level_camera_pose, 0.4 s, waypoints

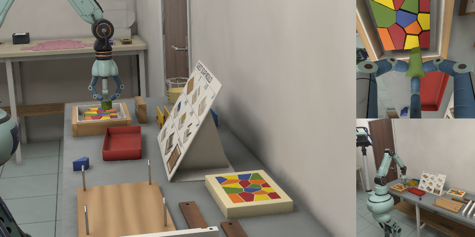R -266 471 2009, -1 100 -1, 90 0 -43, 26, tips 0 -22 133, 18 11 133, -17 10 132. Base. Camera 586, -1 26 97, 100 3 0
R433618752499600499590500457026t500500500i500500500m500500500 B500500500

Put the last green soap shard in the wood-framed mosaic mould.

R433621790500600500586500448011t500505497i495494496m505498498
